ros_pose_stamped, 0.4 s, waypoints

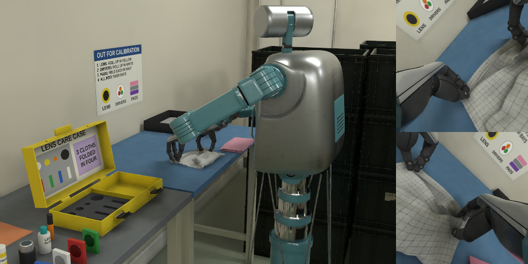R 458 -135 835, 3 3 -100, 100 -2 3, 32, tips 16 25 124, 21 71 126, 4 73 126. L 508 50 836, 2 -4 -100, -98 21 -3, 0, tips 14 -39 125, 22 -49 125, 4 -50 125. Base. Camera -439 1684 1462, 44 -86 -26, -89 -46 1
right_pose: {position: {x: 0.4575, y: -0.1350, z: 0.8351}, orientation: {x: -0.713, y: -0.701, z: -0.023, w: 0.000}}
right_gripper: {position: 0.0318}
right_thumb: {thumb_x: 0.0160, thumb_y: 0.0255, thumb_z: 0.1235}
right_index: {index_x: 0.0210, index_y: 0.0715, index_z: 0.1257}
right_middle: {middle_x: 0.0043, middle_y: 0.0730, middle_z: 0.1256}
left_pose: {position: {x: 0.5084, y: 0.0502, z: 0.8362}, orientation: {x: 0.628, y: -0.778, z: 0.020, w: 0.005}}
left_gripper: {position: 0.0000}
left_thumb: {thumb_x: 0.0140, thumb_y: -0.0387, thumb_z: 0.1252}
left_index: {index_x: 0.0216, index_y: -0.0494, index_z: 0.1252}
left_middle: {middle_x: 0.0040, middle_y: -0.0497, middle_z: 0.1247}
base: {forward: 0.0000, left: 0.0000, turn_left: 0.000}

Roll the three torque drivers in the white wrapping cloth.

right_pose: {position: {x: 0.4571, y: -0.1355, z: 0.8331}, orientation: {x: -0.713, y: -0.701, z: -0.022, w: 0.000}}
right_gripper: {position: 0.0340}
right_thumb: {thumb_x: 0.0151, thumb_y: 0.0232, thumb_z: 0.1240}
right_index: {index_x: 0.0210, index_y: 0.0714, index_z: 0.1257}
right_middle: {middle_x: 0.0043, middle_y: 0.0727, middle_z: 0.1256}
left_pose: {position: {x: 0.5090, y: 0.0511, z: 0.8346}, orientation: {x: 0.628, y: -0.778, z: 0.019, w: 0.004}}
left_thumb: {thumb_x: 0.0184, thumb_y: -0.0721, thumb_z: 0.1097}
left_index: {index_x: 0.0184, index_y: -0.0297, index_z: 0.1152}
left_middle: {middle_x: 0.0052, middle_y: -0.0410, middle_z: 0.1196}
base: {forward: -0.0001, left: 0.0000, turn_left: 0.000}
